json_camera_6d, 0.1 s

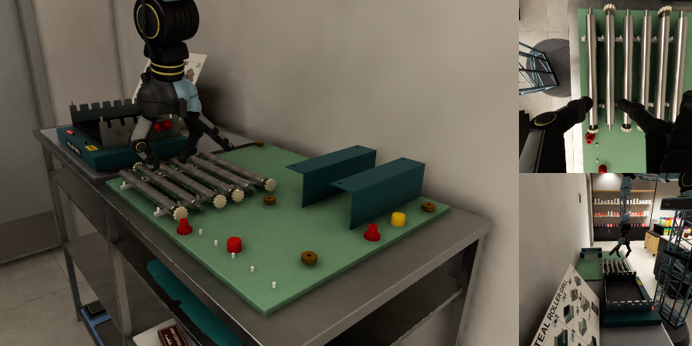R -187 -33 832, -11 83 55, 81 -25 53, 42, tips 0 -34 176, 30 125 157, 0 32 179, -30 125 157. Base. Camera 384, 0 -93 -36
{"arm": {"position": [-0.187, -0.033, 0.832], "rotation": [-0.576, -0.503, 0.644, 0.810, -0.245, 0.533], "gripper": 0.042, "thumb": [0.000, -0.034, 0.176], "index": [0.030, 0.125, 0.157], "middle": [0.000, 0.032, 0.179], "ring": [-0.030, 0.125, 0.157]}, "base": [0.000, 0.000, 0.000]}

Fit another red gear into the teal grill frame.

{"arm": {"position": [-0.166, -0.011, 0.779], "rotation": [-0.502, -0.269, 0.822, 0.865, -0.169, 0.473], "gripper": 0.043, "thumb": [0.000, -0.034, 0.176], "index": [0.030, 0.125, 0.157], "middle": [0.000, 0.032, 0.179], "ring": [-0.030, 0.125, 0.157]}, "base": [0.000, 0.000, 0.000]}
